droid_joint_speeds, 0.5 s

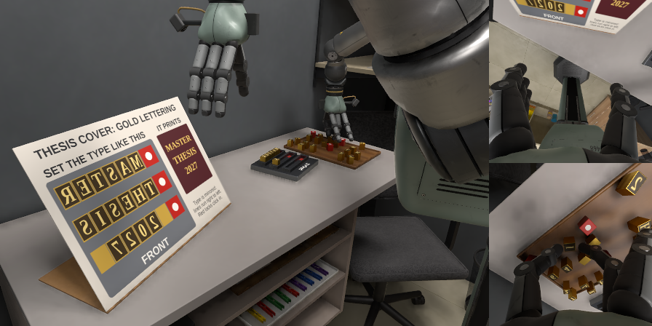R joints -18 112 -24 80 -53 30 -40, 335 -708 890, -4 4 -100, -61 79 6, 24, tips 0 -21 145, 23 99 132, 0 20 146, -23 99 132. L joints 145 20 -108 113 -71 48 -87, 408 51 1179, 0 0 -100, 0 -100 0, 126, tips 0 76 145, 23 -74 147, 0 -74 147, -23 -74 147. Torso joints 718. Base. Camera 147 613 1316, 35 -85 -39, -92 -38 1

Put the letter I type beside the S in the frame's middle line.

[-0.04, -0.02, 0.03, -0.01, 0.01, -0.01, 0.00, 0.81, 0.000, 0.002, 0.000, 0.000, -0.003, 0.001, 0.000, 0.000, 0.000, 0.000, 0.000, 0.000, 0.00, 0.00, 0.00, 0.00, 0.00, 0.00, 0.00, 0.00, 0.000, 0.000, 0.000, 0.000, 0.000, 0.000, 0.000, 0.000, 0.000, 0.000, 0.000, 0.000, 0.000, 0.000, 0.000, 0.000]
